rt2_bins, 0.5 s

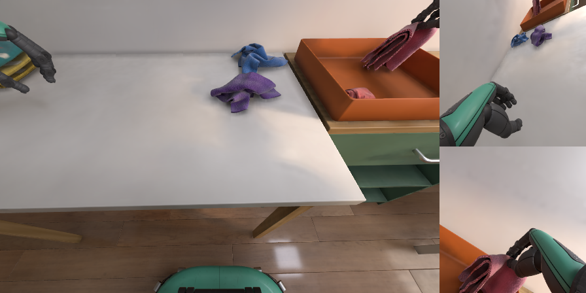R 779 -556 941, 69 1 -73, 73 0 69, 2, tips 13 38 124, 22 54 127, 5 56 127, -13 49 123, -28 49 109. L 548 384 905, 3 -3 -100, -75 66 -4, 32, tips 15 -23 125, 21 -70 125, 4 -70 125, -12 -71 122, -28 -72 109. Base. Head 0 32. Camera 246 0 1086, 59 0 -81, 0 -100 0

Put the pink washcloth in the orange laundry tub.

0 97 127 106 128 132 128 255 128 128 128 128 128 128 128 128 128 128 128 128 128 128 128 128 128 128 128 128 128 170 128 128 128 128 128 128 128 128 128 128 128 128 128 128 128 128 128 128 128 128
